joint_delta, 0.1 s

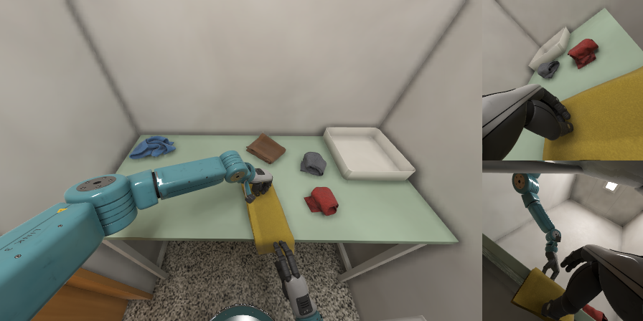R joints 0 36 -77 92 -118 -84 130, 288 -129 805, 93 19 -31, 31 6 95, 76, tips 15 1 124, 21 92 125, 4 92 125. L joints 71 4 -89 70 58 -44 13, 502 -109 823, 0 0 -100, -51 86 0, 6, tips 15 -36 124, 21 -57 125, 4 -57 125. Torso joints 309. Base. Head -5 46. Camera 148 -7 1366, 69 -6 -72, -9 -100 0

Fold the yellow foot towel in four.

Rt500500500i500500499m500500500 L500500500500500500500501t500499500i500500500m500500500 B500500500
